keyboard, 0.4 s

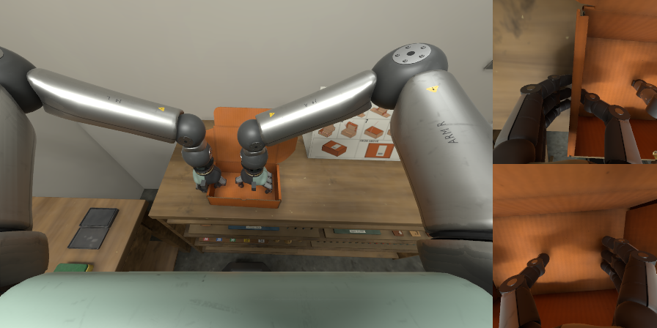R 32 573 328, 5 99 16, 100 -4 -5, 83, tips 0 -51 145, 23 50 147, 0 50 147, -23 50 147. L -129 562 320, 0 99 14, 100 1 -6, 4, tips 0 11 141, 23 -11 145, 0 -11 145, -23 -11 145. Base. Head 0 53. Camera 596, 0 80 60, 100 0 0

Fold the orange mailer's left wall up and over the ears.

R> z3 ring 0 1 0 L> a1 f4 j1 x4 thumb 0 -1 0 ring 0 1 0
